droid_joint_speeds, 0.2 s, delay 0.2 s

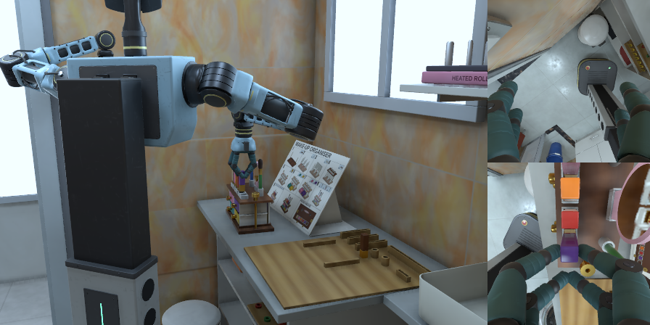R joints 54 48 -68 113 -113 92 -65, 419 -164 205, 1 3 -100, 57 -82 -2, 14, tips 18 -14 131, 19 16 130, -19 5 130, -19 -6 130. L joints 148 82 -122 122 110 -107 131, 353 336 451, 0 0 -100, 0 -100 0, 112, tips 19 66 131, 19 -66 131, -19 -66 131, -19 66 131. Torso joints 860. Base. Camera -952 -696 568, 91 35 -21, 36 -93 -1

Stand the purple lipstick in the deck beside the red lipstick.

[-0.03, -0.02, -0.03, -0.04, -0.05, -0.04, 0.00, 1.00, 0.000, 0.000, 0.000, 0.000, 0.000, 0.000, 0.000, 0.000, 0.000, 0.000, 0.000, 0.000, 0.00, 0.00, 0.00, 0.00, 0.00, 0.00, 0.00, 0.00, 0.000, 0.000, 0.000, 0.000, 0.000, 0.000, 0.000, 0.000, 0.000, 0.000, 0.000, 0.000, 0.000, 0.000, 0.000, 0.00]
